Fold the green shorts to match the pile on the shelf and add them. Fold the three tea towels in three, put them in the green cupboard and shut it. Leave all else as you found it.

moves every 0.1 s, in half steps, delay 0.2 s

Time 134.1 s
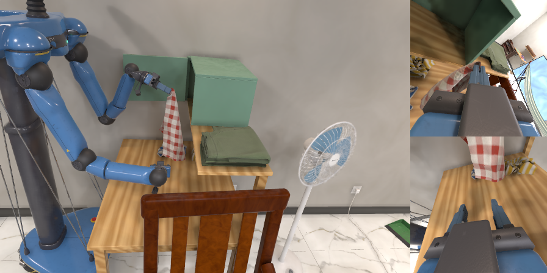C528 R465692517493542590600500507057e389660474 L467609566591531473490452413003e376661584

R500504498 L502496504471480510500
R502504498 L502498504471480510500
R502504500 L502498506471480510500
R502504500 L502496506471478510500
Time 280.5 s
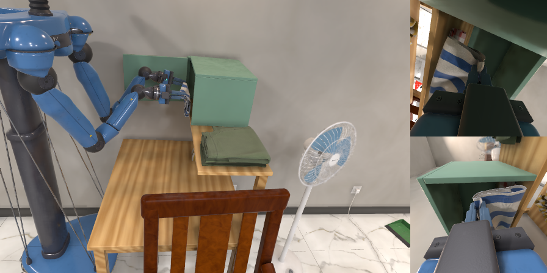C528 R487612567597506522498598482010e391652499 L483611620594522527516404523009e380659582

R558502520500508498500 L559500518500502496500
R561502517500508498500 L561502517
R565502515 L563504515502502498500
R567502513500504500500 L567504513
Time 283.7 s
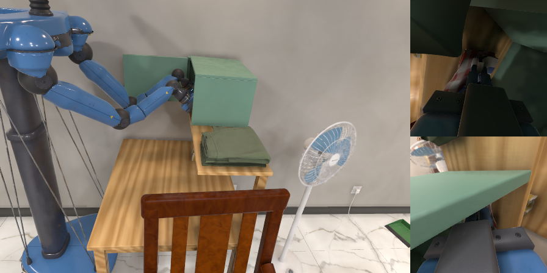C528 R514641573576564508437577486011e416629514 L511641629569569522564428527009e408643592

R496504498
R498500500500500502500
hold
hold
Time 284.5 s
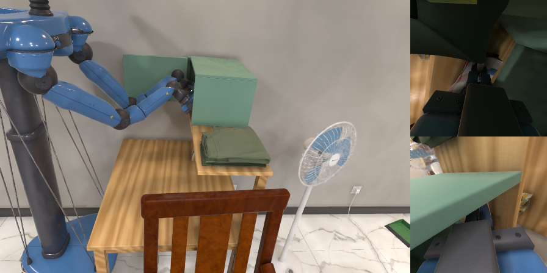C528 R513642573574566508435575488011e416629514 L510642629567571522566430527009e408643592

R490492499500500496513 L488492499502500496515
R486492497502500496500 L488492497502500496500
R484492497502500496500 L486492497502500496500
L490494497
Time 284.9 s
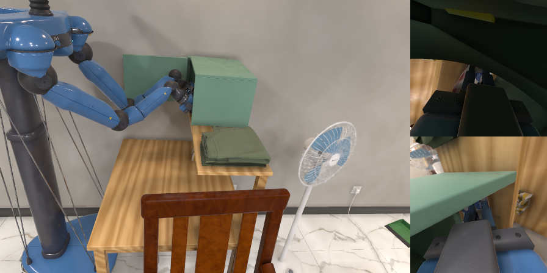C528 R511642572576565508436576488016e414630514 L507641629568569522564428527019e406645591

R496498498 L494496498
R490500499 L490500497
R480500500 L482500495
R468498496 L469500494500502500500
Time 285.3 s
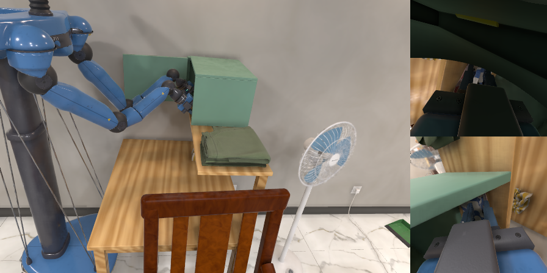C528 R509641572577563508438577488024e413632513 L505640628569568523563427526024e404646590

R459498493 L459498491
R457498491 L455496489500502500500
R459496489 L455496487500502500500
R461496487 L457498485500504500500
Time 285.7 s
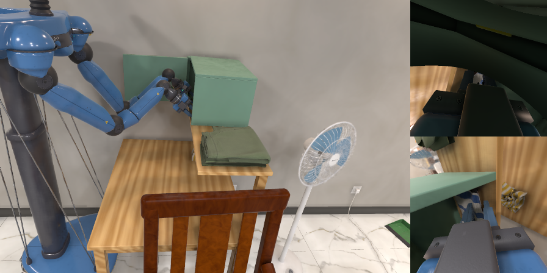C528 R502641571577563509438577488024e409636512 L498640626570568522564427525024e400649589

R463496485 L459498485500504500500
R465496483 L459496485500504500500
R465496483 L459496485
R471496486 L467496486500502500500
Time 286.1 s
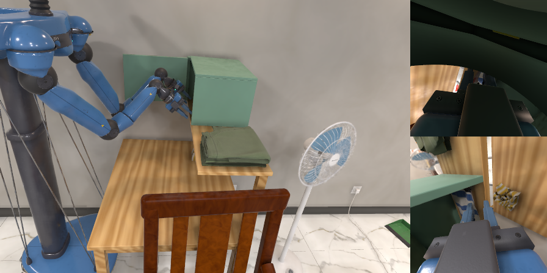C528 R492640567577563509438577488024e403642509 L487640623571568520564427523024e392654587

R479496492 L477496490
R490500495 L490498495
hold
hold
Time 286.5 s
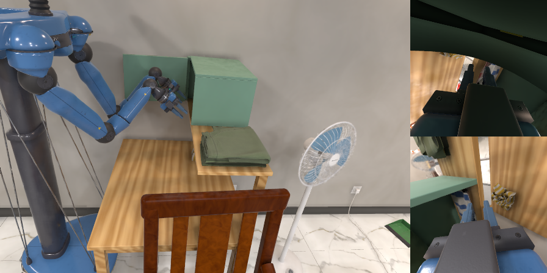C528 R487639565577563509438577488024e400644507 L481639621571568519564427523024e388655586

L500500502
R498500498 L496502500500500502500
R487508487498498506500 L488512495498500506500
R472518472499494514503 L477524488497498512504
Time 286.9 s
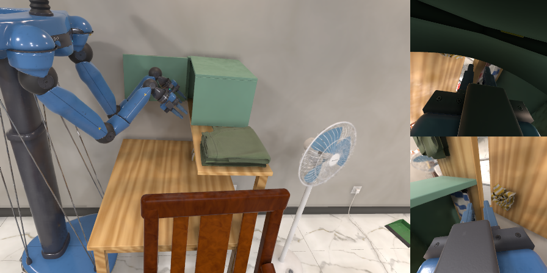C528 R487639565577564508437577488024e400644507 L481639621571568519564427523024e388655586

R456532453500490524500 L464540481498496520500
R447542440498486530505 L458552477498494524507
R449542442496482526500 L464554477492488521500
R458540449492478521500 L472548480487484517500
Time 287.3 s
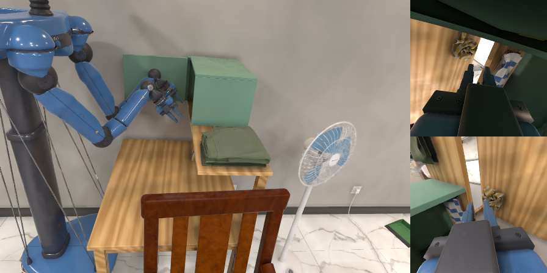C528 R478646556565575513427566482029e398649500 L474648617560578520573437526030e385657583

R467538456485474515500 L481544483483482515500
R473536460483470511500 L487540487481480511504
R475536460483470511500 L489540487481478509500
R475536460483472511503 L489542485481478509500
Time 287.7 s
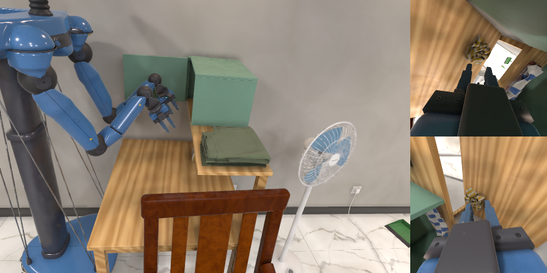C528 R471653546553583517425555465029e395653493 L470657614549585518575448541035e384658582

R473536458483470509500 L491542483481478509500
R473534458485470509504 L491540483483480509503
R475536460485472511500 L493540482483480511500
R475536460483472511500 L495542484481478511500
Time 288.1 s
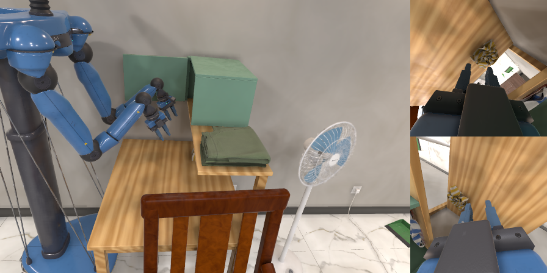C528 R465661537543589517432544441033e392656486 L468666610540591512570461560038e382658581

R475536460482470507500 L497542486481478507500
R477536462484470503500 L499542486482478503503
R477536464484470501500 L503540486486478499500
R477536464484468497503 L507540485488480497500
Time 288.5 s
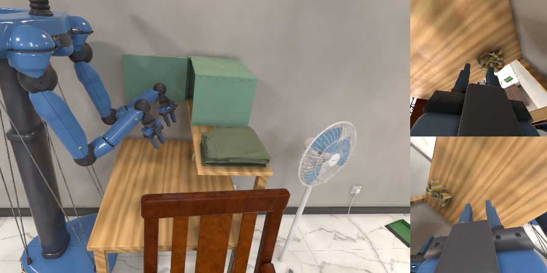C528 R460670528533593514445531422033e388659481 L467676607532595505561476576041e382658580

R479536465486468495500 L509540485488480497500
R480536467486468495500 L511542485488478495500
R479536467486468495500 L515542487488478495500
R480536467486470495500 L515540489488478495503
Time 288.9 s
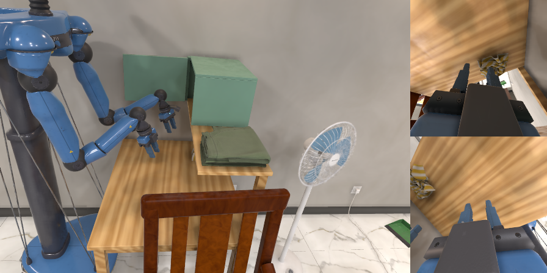C528 R455678521532594511467522408033e380661474 L468685604533594501547483587041e379659579

R482536469486470495500 L517538489488478495500
R482536469486468495500 L521536488488480497500
R482538469487468493500 L531540488488482497500
R484540471489468491500 L543546489490484495500
